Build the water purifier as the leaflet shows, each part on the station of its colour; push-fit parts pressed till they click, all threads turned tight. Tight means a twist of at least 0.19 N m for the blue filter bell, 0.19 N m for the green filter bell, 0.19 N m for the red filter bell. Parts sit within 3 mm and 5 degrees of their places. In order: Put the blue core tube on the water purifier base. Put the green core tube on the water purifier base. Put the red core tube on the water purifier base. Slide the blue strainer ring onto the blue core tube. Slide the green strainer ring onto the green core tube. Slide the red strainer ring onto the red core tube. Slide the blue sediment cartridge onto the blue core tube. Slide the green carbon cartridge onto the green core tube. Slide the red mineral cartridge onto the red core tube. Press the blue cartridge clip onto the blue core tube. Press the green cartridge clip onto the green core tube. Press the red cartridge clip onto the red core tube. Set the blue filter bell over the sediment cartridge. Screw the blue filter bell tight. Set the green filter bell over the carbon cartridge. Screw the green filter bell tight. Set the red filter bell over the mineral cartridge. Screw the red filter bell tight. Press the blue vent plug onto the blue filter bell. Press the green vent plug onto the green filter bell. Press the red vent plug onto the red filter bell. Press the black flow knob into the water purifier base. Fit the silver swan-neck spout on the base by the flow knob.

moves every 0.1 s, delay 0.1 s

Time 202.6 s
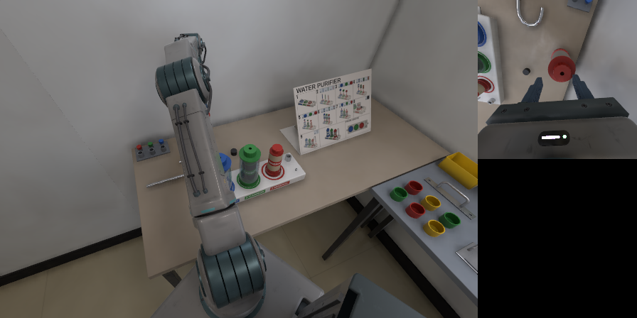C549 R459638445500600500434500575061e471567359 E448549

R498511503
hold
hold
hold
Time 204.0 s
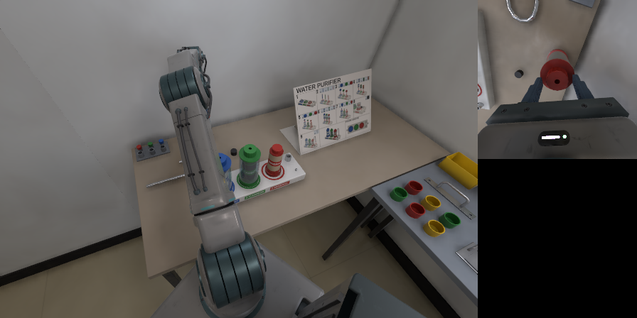C549 R458650447500600500433500574061e470572362 E448549

hold
hold
R500499500500500500460
R501500500500500500460
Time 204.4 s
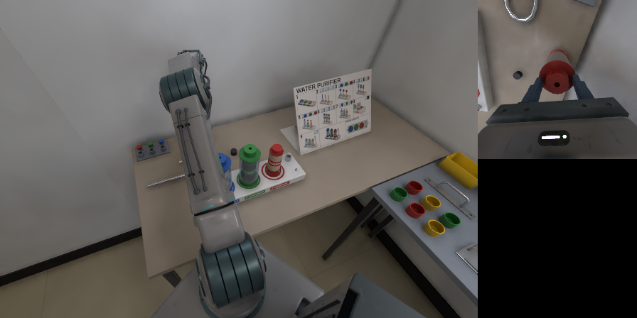C549 R458652447500600500433500574058e470573362 E448549

R501500500500500500460
R500500500500500500490
R500497500500500500490
R501484499500500500490
R504468498
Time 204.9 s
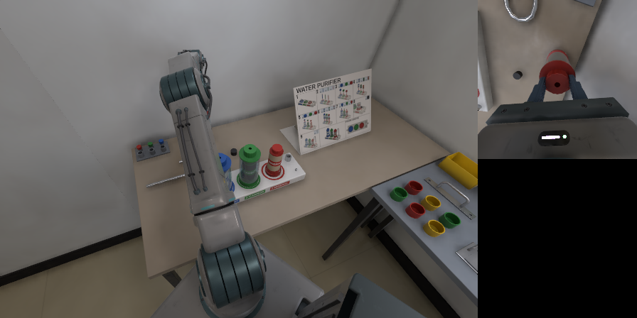C549 R458652447500600500433500574045e470573362 E448549

R509457493500494500500
R515456489500488500500
R520460485500483500500
R524466482500481500500
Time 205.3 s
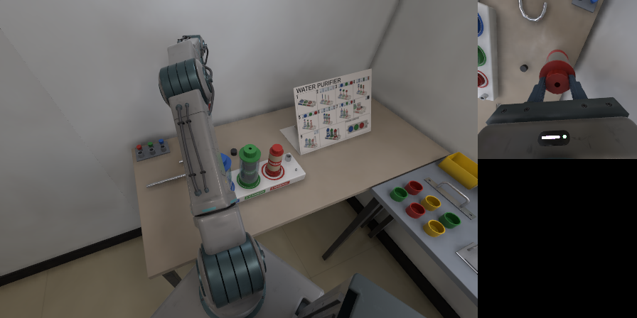C549 R462637445500600500427500568045e472565358 E448549

R526473481499480500500
R527478480499480500500
R527482480499480500500
R528483480500480500500
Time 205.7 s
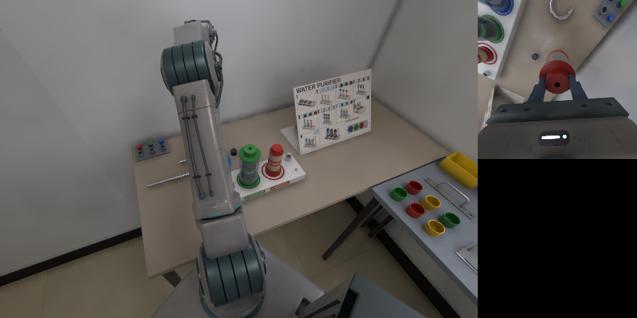C549 R473624436500600500409500543045e480550349 E448549

R527485480500480500500
R527486480500480500500
R526486480500480499500
R526486481500480500500
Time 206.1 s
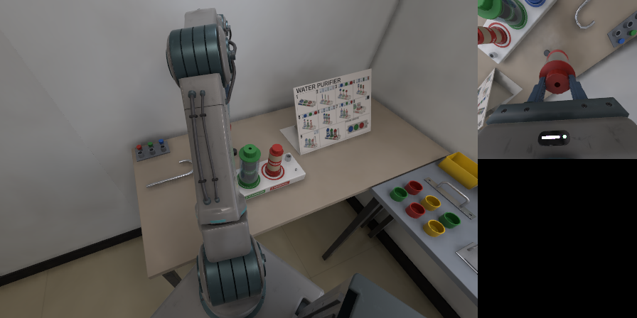C549 R483619429500600500402500519045e485544343 E448549

R526486481499480500500
R526486481499480500500
R526486481500480500500
R526486481500480500500
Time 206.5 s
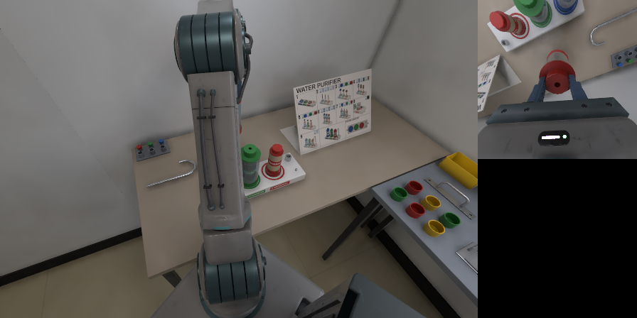C549 R494614421500600500400500490045e491538335 E448549

R526486481500481500500
R526487482500480500500
R526486481500480500500
R527486480500480500500
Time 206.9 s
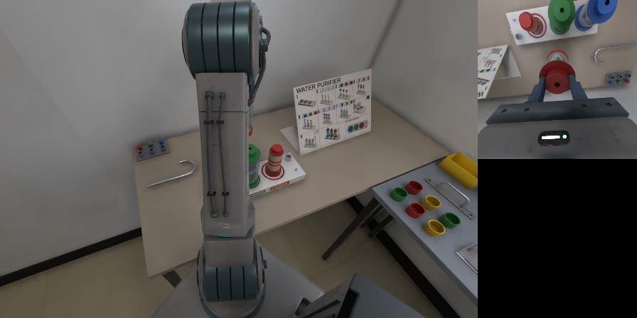C549 R504608414500600501407500463045e496533327 E448549

R528486480500480500500
R528485480500480500500
R528484479500480500500
R529485478500480500500
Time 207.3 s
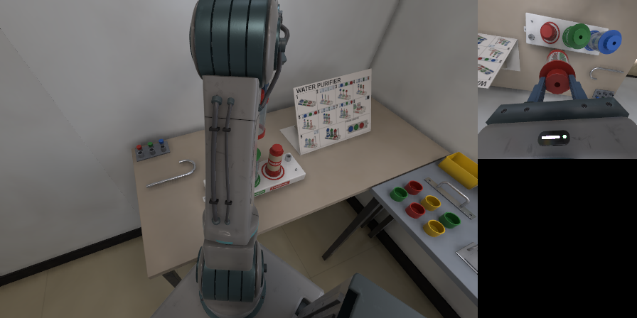C549 R516603406500600501422501438045e500529320 E448549

R532487477500480500500
R532491477500481500500
R528501479500485500500
R522513483500489499500
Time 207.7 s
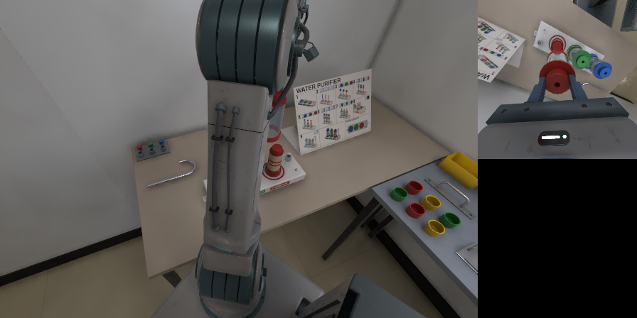C549 R528597397500600501442501419045e503526312 E448549

R513530490499493499500
R507542496
R502552499
R500554500
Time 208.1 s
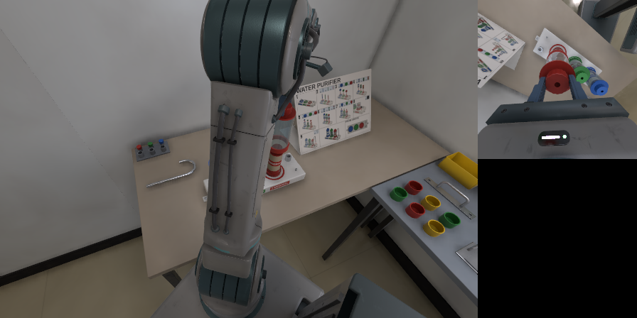C549 R535608392501600501451501413045e504526312 E448549

R499550499
R500543500
R500534500
R500524500
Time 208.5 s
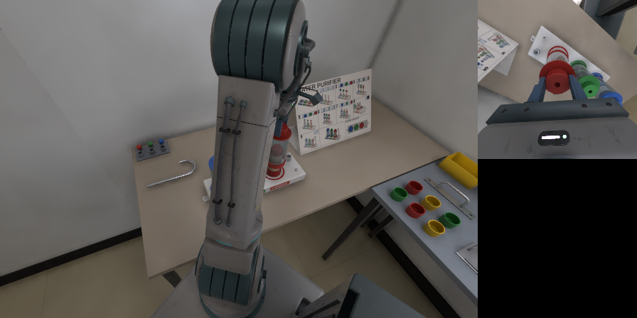C549 R535631392501600501451501413045e506530320 E448549

R500512500
R500503500
hold
hold
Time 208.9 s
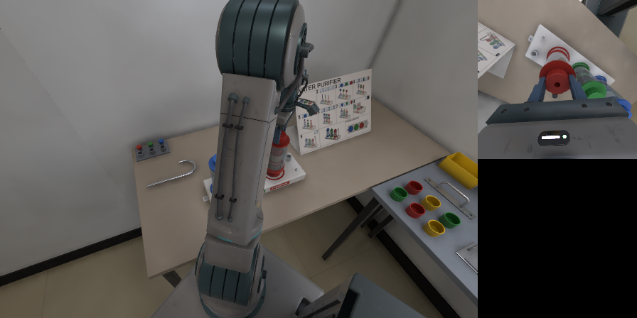C549 R535635392501600501451501413045e507530322 E448549

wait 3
R500503499501500501500
R499506498
R499507498
R499505499
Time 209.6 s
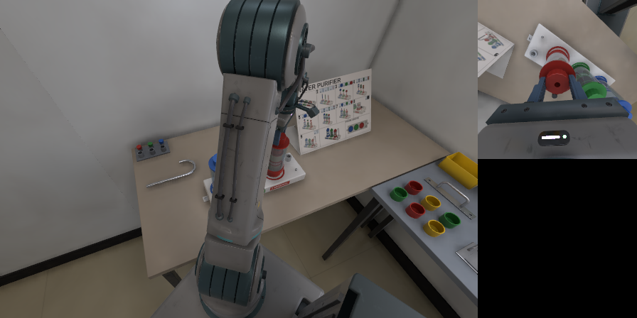C549 R535637391500600501451501413045e507531322 E448549

R500504500
R500504500
R500503500
R500503500
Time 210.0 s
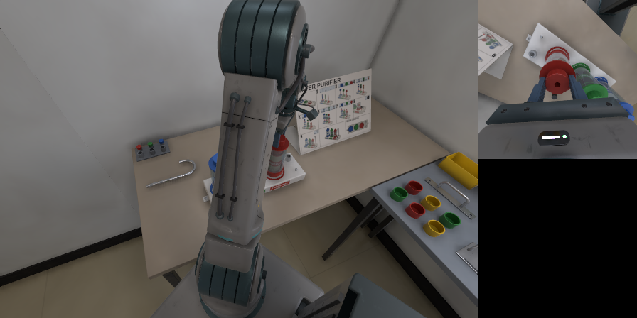C549 R535639391500600501451501413045e507531323 E448549

hold
hold
R500503500500523500500e500501501
R500503500500545500500
R500503500500557500500
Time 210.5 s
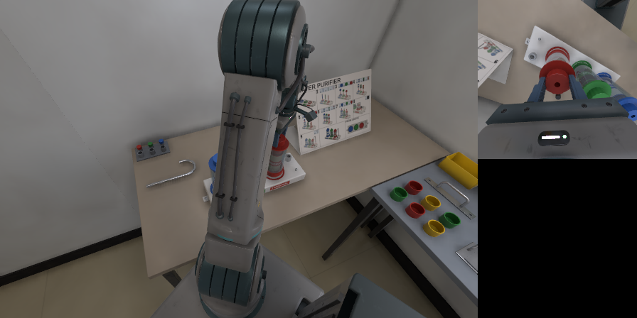C549 R535639391500600501435501424045e507531323 E448549

R500503500500558500500
R500503500500559501500
R500503500500559501500
R500502500500559501500
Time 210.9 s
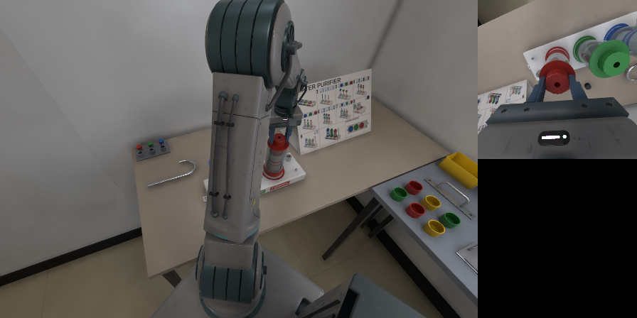C549 R535639391500600501400500495045e504531324 E448549

R499502500500558501500
R499502500500558501500
R499502500501559501500
R499502500501559501500
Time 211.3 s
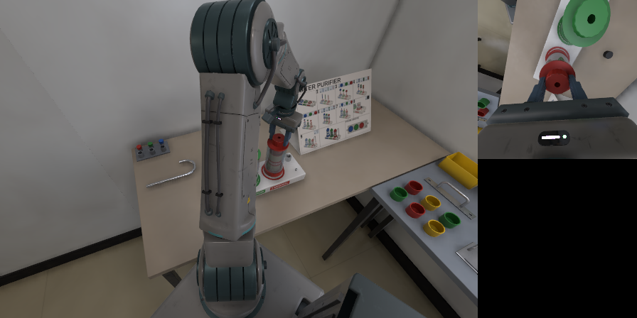C549 R535639391501600501435500576045e498532327 E448549

R499502500501559501500
R499502500501558501500
R499502500501558501500
R499502500501559501500
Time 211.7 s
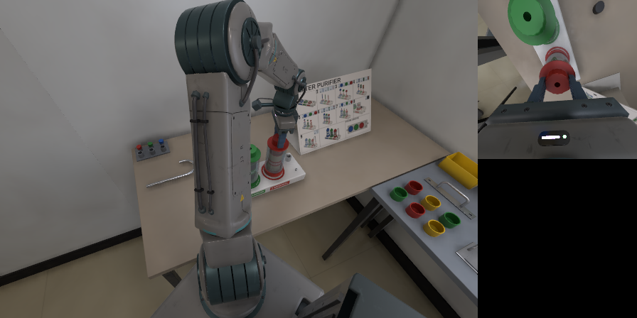C549 R535639391500600500500500600045e493533329 E448549

R500502500501559501500
R500501500501559500500
R500501500501559500500
R500501501501559500500
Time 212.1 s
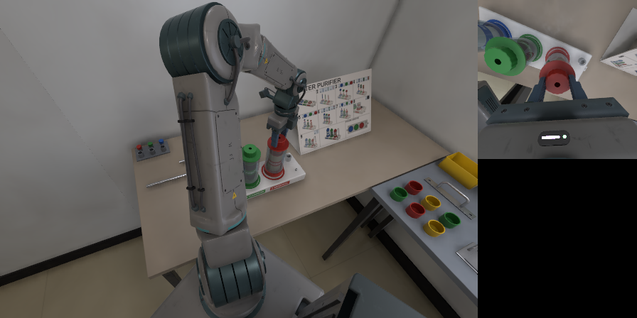C549 R535639391500600501580500560045e486537333 E448549

R500501501501555500500
R500501501501535500500
R500501501501514500500
hold
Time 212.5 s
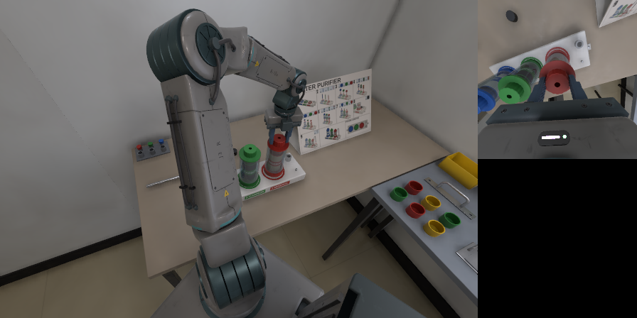C549 R535640391500600501599500513045e481539336 E448549

hold
R500501501501500500517
hold
hold
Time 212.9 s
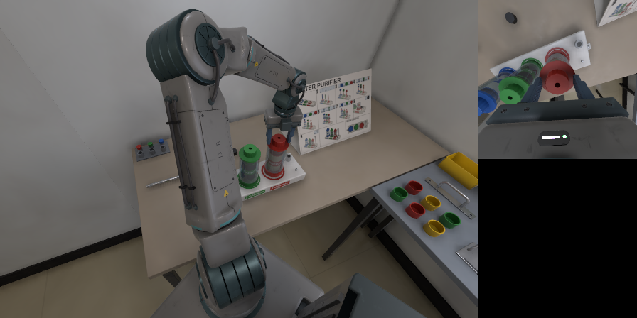C549 R535640391500600501599500512062e481539336 E448549

hold
R500500499500496500500
R500500500500477500500
R500500500500456499500
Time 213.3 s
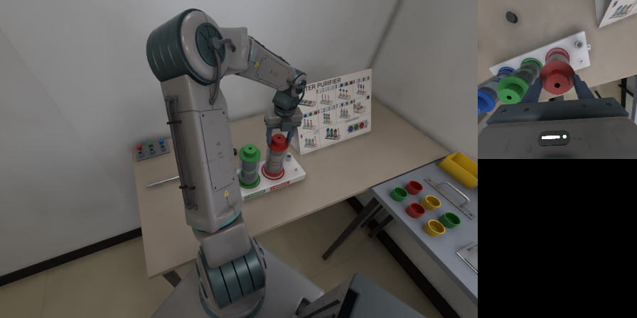C549 R535640391500600501599500517062e481539335 E448549

R500499500500444499500
R500500499500441500500
R500500500500441500500
R500500500500441500500
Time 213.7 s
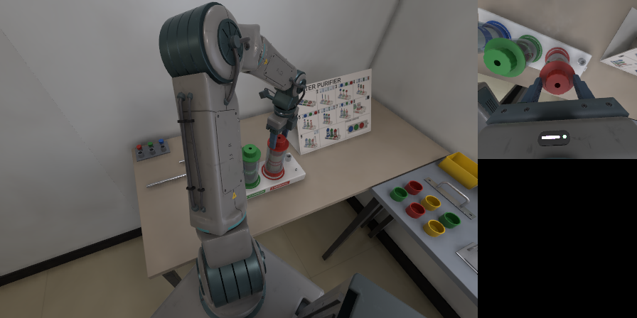C549 R535640391500600501559499581062e487536332 E448549

R499500500500441500500
R499500500500441500500
R500500500500441499500
R501500500500441499500
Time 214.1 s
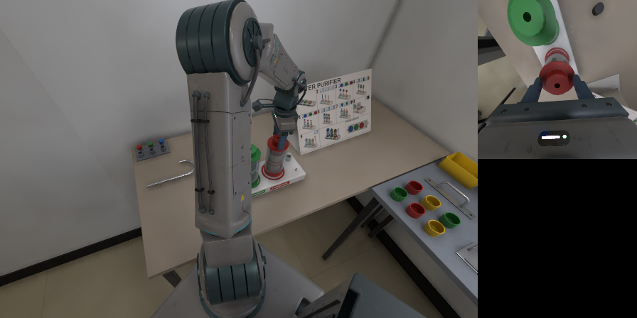C549 R535640391500600501469499595062e495533328 E448549

R500500500500441500500
R500500500500442500500
R500500500500442500500
R500500500500441500500
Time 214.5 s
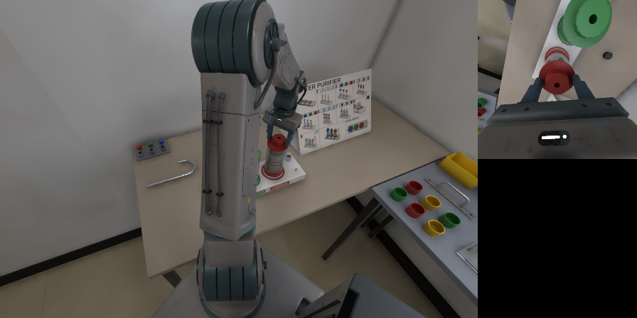C549 R535640391500600501409499542062e500532326 E448549

R500500500500441500500
R500500500500441500500
R500500500500441499500
R500500500500441499500
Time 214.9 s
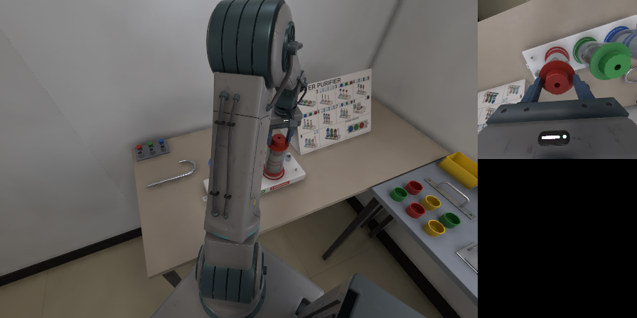C549 R535640391500600501408500461062e505531324 E448549

R500500500500441500500
R500500500500441500500
R500499500500441500500
R500500500500441500500
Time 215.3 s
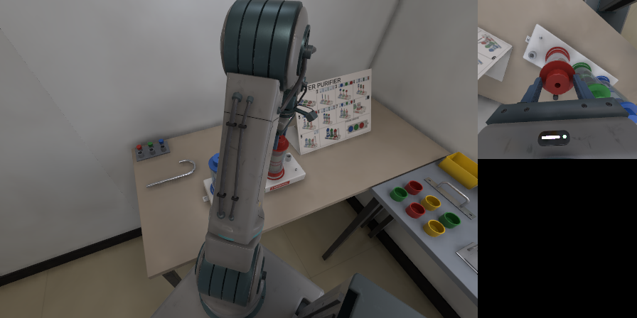C549 R535640391500600501457501410062e508531323 E448549

R500500500500441500500
R500500500501445500500
R500500500501465500500
R500500499500486500500
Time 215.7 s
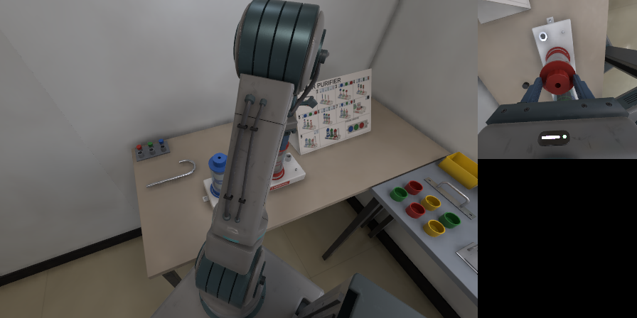C549 R535640391500600502534502406062e512531322 E448549

hold
R499500500500500500479
hold
hold
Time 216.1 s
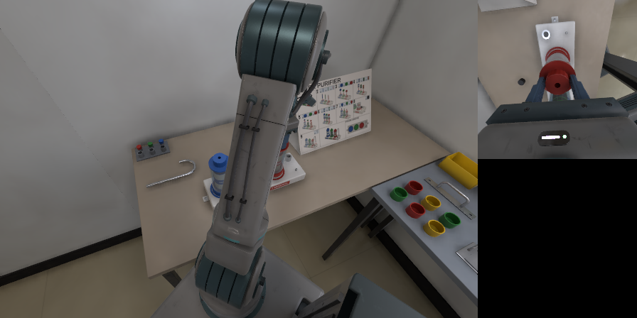C549 R535640391500600501539501408044e513531321 E448549

hold
R500500500500504500500
R500500500500523500496
R500500500500544500500
R500500500500556500500
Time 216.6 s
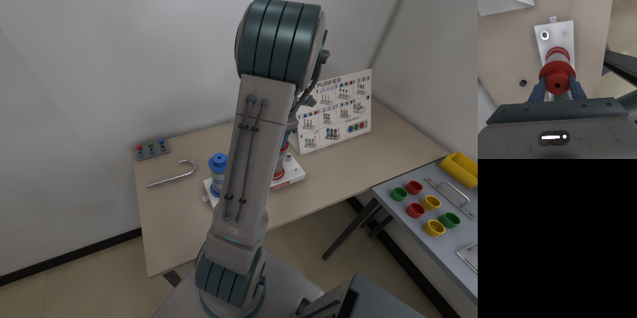C549 R535640391500600501527501404044e512531322 E448549

R500500500500559500500
R500500500500559500500
R500500500500559501500
R500500500500559501500
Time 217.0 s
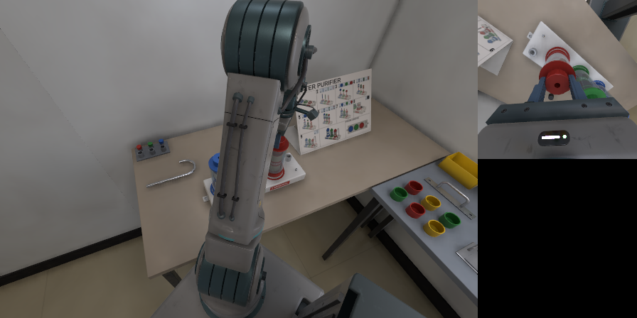C549 R535640391500600501441501419044e507531324 E448549

R500499500500559501500
R500499500500559501500
R500499500500559501500
R500499500500559501500
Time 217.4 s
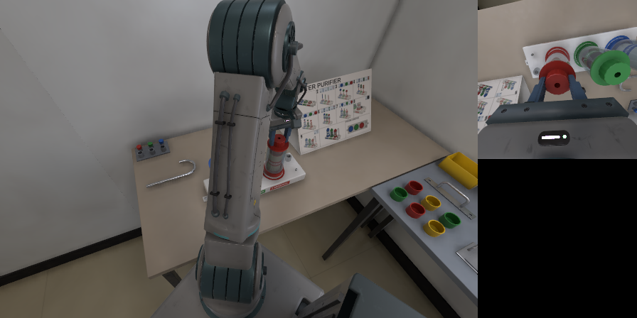C549 R535640391500600501402501479044e503532325 E448549

R500499500500559501500
R499499500500559501500
R499499500501559501500
R499499500501559501500
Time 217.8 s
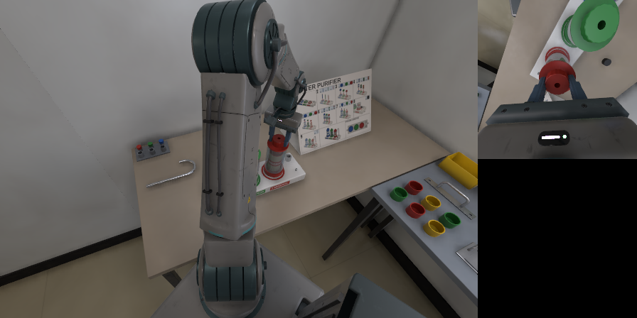C549 R535640391500600501419500558044e499533327 E448549

R499499500501559501500e491502504
R499499500501559501500
R499499500501559501500
R499499500501559501500
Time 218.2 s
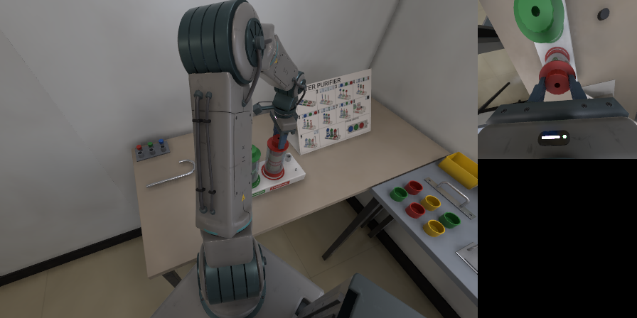C549 R535641391500600501488499599044e494534329 E448549

R500499500501559501500
R500499500501559501500
R500499500501559500500
R500499501501559500500
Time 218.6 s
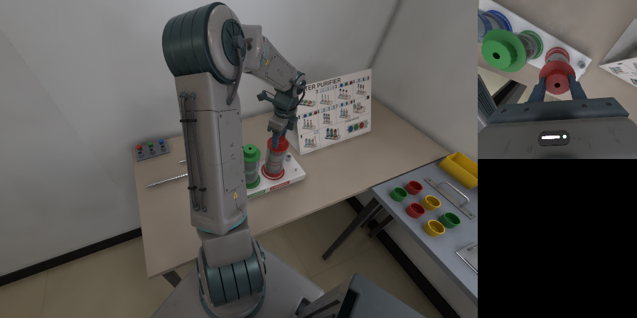C549 R535641391500600501566499576044e487536332 E448549

R500499501501555500500
R500498501500536500500
hold
R500498501500502500500
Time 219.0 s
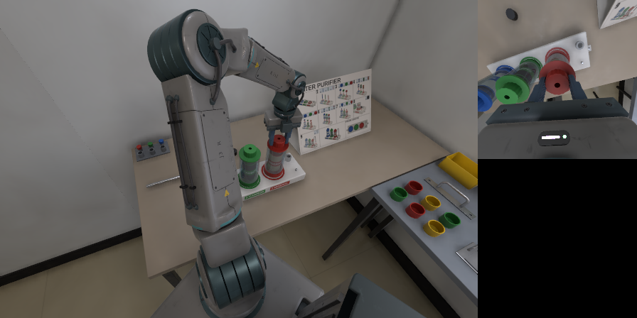C549 R535641391500600501599500514044e481539336 E448549

hold
R500498501500500500518
hold
R500498500500499500500
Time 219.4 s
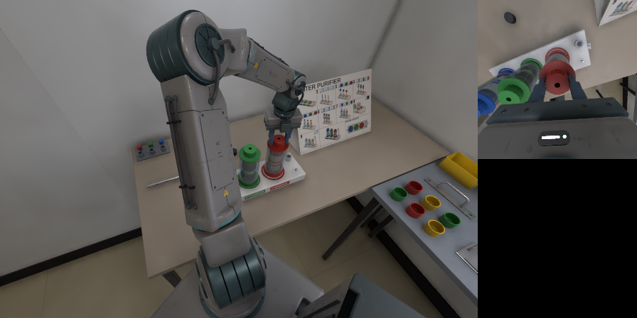C549 R535641391500600501599500511050e481539336 E448549

hold
R500501499500496500500
R500501500500477500500
R500500500500455500500
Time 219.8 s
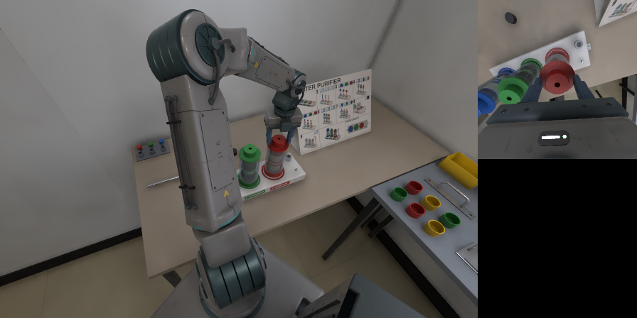C549 R535640391500600501599500514062e481539336 E448549

R500499500500443500500
R500500499500441499500
R500500500500441499500
R500500500500441500500
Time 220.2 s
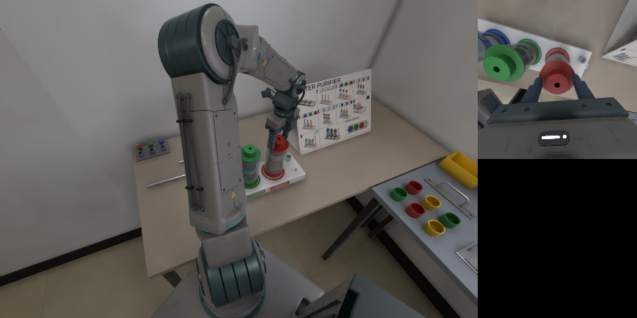C549 R535641391500600501567499575062e487536332 E448549

R500500500500441500500
R500500500500441500500
R500500500500442500500
R500500500500442500500
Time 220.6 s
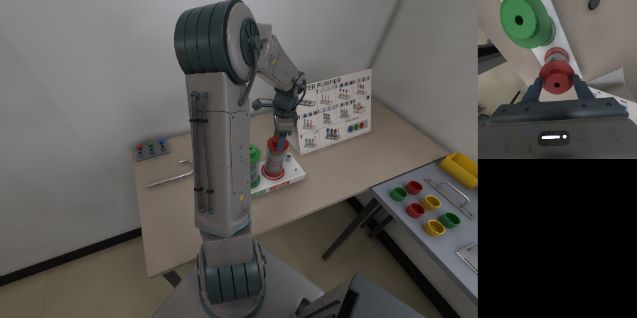C549 R535641391500600501489499599062e494534329 E448549

R500500500500441500500
R499500500500441499500
R500500500500441499500
R500500500500441500500
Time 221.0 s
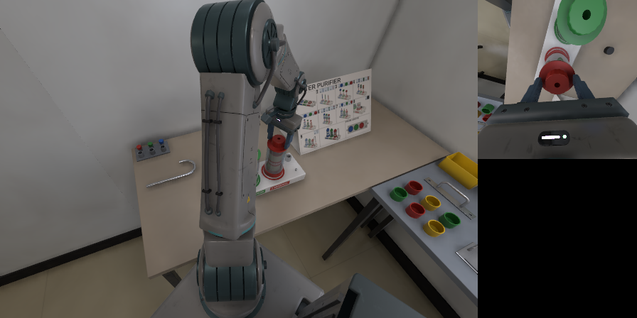C549 R535641391500600501420499560062e499532327 E448549

R500500500500441500500
R500500500500441500500
R500500499500441500500
R500500499500441500500
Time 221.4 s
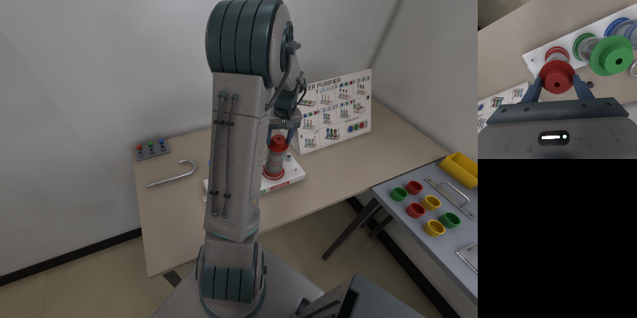C549 R535641391500600501402500481062e504532325 E448549

R500500500500441499500
R500500500500442499500
R500499500500442500500
R500499500500441500500
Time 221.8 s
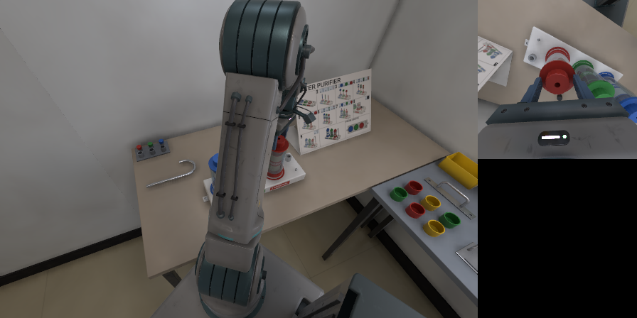C549 R535641391500600501457501410062e510531323 E448549

R500500500500441500500
R499500500500445500500
R500500500500464500500
hold
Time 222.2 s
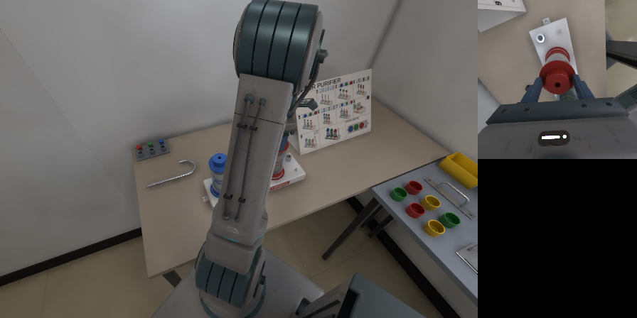C549 R535640391500600501533501406062e513531322 E448549

hold
R500500500500500500478
hold
hold
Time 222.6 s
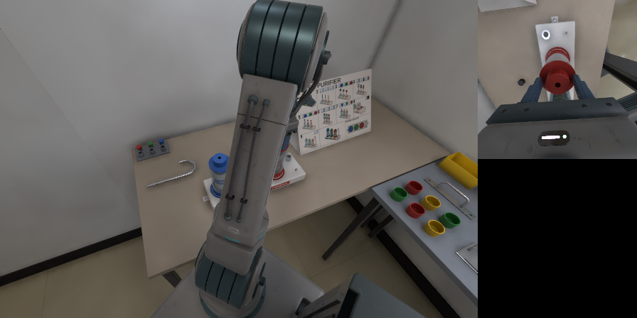C549 R535641391500600501539501408053e513531322 E448549

hold
R500500500501504500500
R500500500500523500494
R500500500500544500500
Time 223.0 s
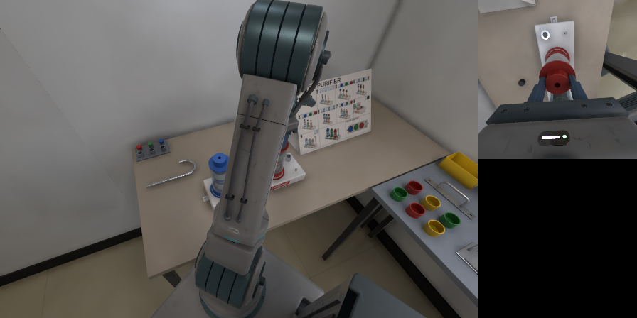C549 R535641391500600501534501406046e513531322 E448549

R500500500500557500500
R500500500500559500500
R500500500500559500500
R500500500500559500500
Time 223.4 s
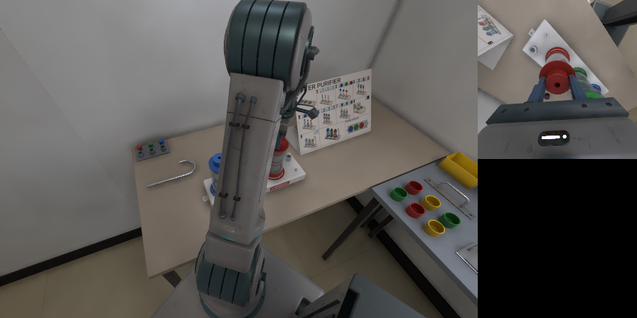C549 R535641391500600501449501414045e508531324 E448549

R500500500500559500500
R500500500501559500500
R500500500501559501500
R500500500501559501500
